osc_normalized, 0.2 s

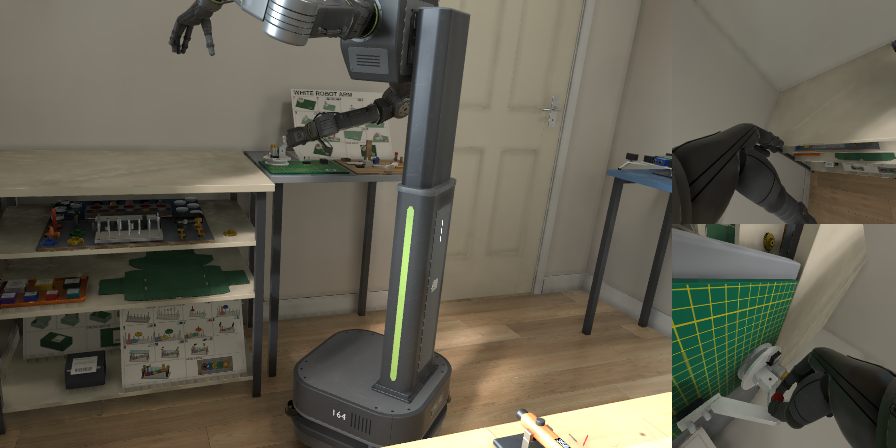R 481 -198 890, 61 -73 -31, 68 69 -26, 4, tips 13 27 104, 14 49 105, 6 38 53, -9 35 47, -18 35 43. L 380 403 1195, 0 0 -100, -100 0 0, 81, tips 13 10 103, 18 -89 104, 3 -90 105, -11 -90 102, -24 -88 86. Base. Camera -635 1472 1205, 46 -84 -29, -86 -50 6

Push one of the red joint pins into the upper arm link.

[0.044, 0.070, -0.112, -0.013, -0.079, 0.059, 1.00, 0.000, 0.000, 0.000, 0.000, 0.000, 0.000, 0.000, 0.000, 0.000, 0.000, 0.000, 0.000, 0.000, 0.000, 0.000, 0.000, 0.000, 0.000, 0.000, 0.000, 0.000, -1.00, 0.000, 0.000, 0.000, 0.000, 0.000, 0.000, 0.000, 0.000, 0.000, 0.000, 0.000, 0.000, 0.000, 0.000, 0.000, 0.000, 0.000, 0.000]
